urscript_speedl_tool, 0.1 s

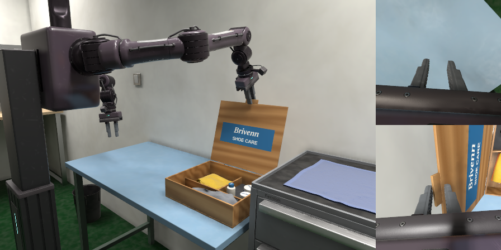R 279 140 1172, 30 90 31, -63 44 -64, 21. L -402 350 1389, 10 99 -9, -98 11 15, 31. Base. Camera 523, 0 21 98, 100 0 0

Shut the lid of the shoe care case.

speedl(in_tool([0.000, 0.001, 0.012, 0.00, 0.00, 0.00]), a=5) # right
rq_move(207) # right
speedl(in_tool([0.000, 0.000, 0.000, 0.00, 0.00, 0.00]), a=5) # left
rq_move(183) # left
set_base([0.000, 0.000, 0.00])
